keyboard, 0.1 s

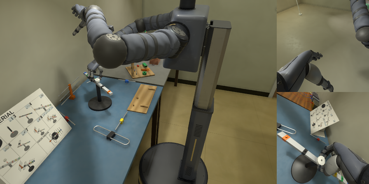R -258 603 1060, 1 100 1, -78 1 -63, 25, tips 14 24 124, 25 65 126, 6 65 125, -10 41 59, -21 39 54. L -299 247 977, -71 61 35, -2 48 -88, 96, tips 15 12 123, 21 -106 124, 4 -106 125, -13 -107 122, -28 -104 102. Camera 792, 0 55 84, 100 0 0

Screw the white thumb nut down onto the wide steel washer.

R> e10 x15 thumb -1 -3 1 index 0 1 0 middle 0 0 1
